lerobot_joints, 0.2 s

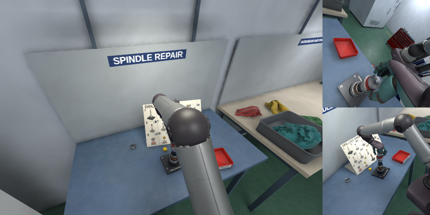R joints -31 40 -14 73 -8 101 151, 500 120 208, 0 1 -100, -68 -73 0, 52, tips 15 13 124, 24 80 125, 6 80 125, -10 41 66, -21 39 60. Torso joints 663. Base. Camera 30 162 764, 81 7 -58, 8 -100 0
{"j1.pos": -31.0, "j2.pos": 39.9, "j3.pos": -13.6, "j4.pos": 72.8, "j5.pos": -8.3, "j6.pos": 100.7, "j7.pos": 151.4, "grip.pos": 54, "thumb_x.pos": 15.4, "thumb_y.pos": 13.2, "thumb_z.pos": 124.2, "index_x.pos": 23.7, "index_y.pos": 79.6, "index_z.pos": 125.3, "middle_x.pos": 6.2, "middle_y.pos": 79.9, "middle_z.pos": 125.4, "ring_x.pos": -10.0, "ring_y.pos": 40.6, "ring_z.pos": 66.5, "little_x.pos": -21.1, "little_y.pos": 38.7, "little_z.pos": 59.8, "t1.pos": 662.5, "forward.pos": 0.0, "left.pos": 0.0, "turn_left.pos": 0.0}

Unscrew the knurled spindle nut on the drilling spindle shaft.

{"j1.pos": -30.9, "j2.pos": 40.2, "j3.pos": -13.6, "j4.pos": 72.6, "j5.pos": -8.0, "j6.pos": 100.8, "j7.pos": 151.7, "grip.pos": 48, "thumb_x.pos": 15.4, "thumb_y.pos": 18.2, "thumb_z.pos": 124.2, "index_x.pos": 23.7, "index_y.pos": 74.6, "index_z.pos": 125.3, "middle_x.pos": 6.2, "middle_y.pos": 74.9, "middle_z.pos": 125.4, "ring_x.pos": -10.1, "ring_y.pos": 40.7, "ring_z.pos": 66.5, "little_x.pos": -20.8, "little_y.pos": 38.6, "little_z.pos": 59.8, "t1.pos": 662.5, "forward.pos": -0.1, "left.pos": 0.0, "turn_left.pos": 0.0}
